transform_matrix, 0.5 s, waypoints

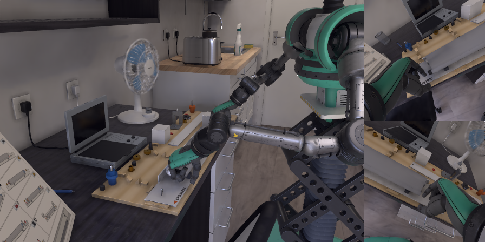R 392 -63 54, 4 21 -98, 97 -24 -1, 13, tips 15 27 124, 15 66 125, 7 44 74, -10 40 66, -22 38 59. L 491 337 56, -6 -19 -98, -97 25 1, 12, tips 15 -28 124, 15 -66 125, 6 -44 74, -10 -40 66, -21 -39 60. Base. Camera 423 1130 511, 10 -94 -33, -99 -10 0
right matrix: 0.233 0.972 0.039 0.392 0.950 -0.236 0.206 -0.063 0.210 -0.011 -0.978 0.054; gripper: 0.013; thumb: 0.015 0.027 0.124; index: 0.015 0.066 0.125; middle: 0.007 0.044 0.074; ring: -0.010 0.040 0.066; little: -0.022 0.038 0.059
left matrix: -0.242 -0.968 -0.061 0.491 -0.950 0.249 -0.189 0.337 0.199 0.012 -0.980 0.056; gripper: 0.012; thumb: 0.015 -0.028 0.124; index: 0.015 -0.066 0.125; middle: 0.006 -0.044 0.074; ring: -0.010 -0.040 0.066; little: -0.021 -0.039 0.060
base: 0.000 0.000 0.000

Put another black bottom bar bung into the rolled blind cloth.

right matrix: 0.233 0.972 0.039 0.390 0.950 -0.236 0.206 -0.068 0.210 -0.011 -0.978 0.079; gripper: 0.012; index: 0.016 0.066 0.125; middle: 0.006 0.044 0.075; little: -0.021 0.039 0.059
left matrix: -0.169 -0.984 -0.046 0.517 -0.960 0.175 -0.219 0.293 0.223 0.007 -0.975 0.109; index: 0.015 -0.067 0.126
